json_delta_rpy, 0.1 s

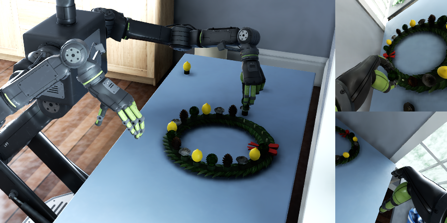R 382 -412 1075, 0 0 -100, 100 0 0, 96, tips 15 -12 123, 21 106 124, 4 106 125, -13 107 122, -28 104 102. L 619 178 898, 0 -1 -100, -41 91 -1, 27, tips 16 -27 124, 24 -69 125, 6 -69 125, -10 -43 56, -22 -41 51. Base. Camera 847 -1455 1775, -26 83 -50, 95 31 2

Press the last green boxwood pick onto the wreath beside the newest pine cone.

{"left": {"grip": 0.13}}
